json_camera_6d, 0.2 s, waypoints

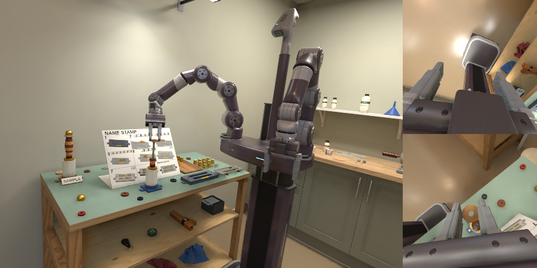R -222 19 1087, 7 88 -46, -97 -5 -24, 30. L 291 142 843, -9 98 18, -81 -18 56, 94. Base. Camera 1363, 10 -98 -18
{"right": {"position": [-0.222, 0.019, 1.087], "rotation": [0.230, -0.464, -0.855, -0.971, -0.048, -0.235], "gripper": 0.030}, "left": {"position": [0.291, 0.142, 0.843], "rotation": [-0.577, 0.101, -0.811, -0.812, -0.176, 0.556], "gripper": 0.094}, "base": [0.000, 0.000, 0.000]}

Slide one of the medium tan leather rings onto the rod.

{"right": {"position": [-0.226, 0.017, 1.100], "rotation": [0.230, -0.464, -0.856, -0.971, -0.048, -0.235], "gripper": 0.000}, "left": {"position": [0.291, 0.142, 0.843], "rotation": [-0.577, 0.100, -0.811, -0.812, -0.176, 0.556], "gripper": 0.094}, "base": [0.000, 0.000, 0.000]}
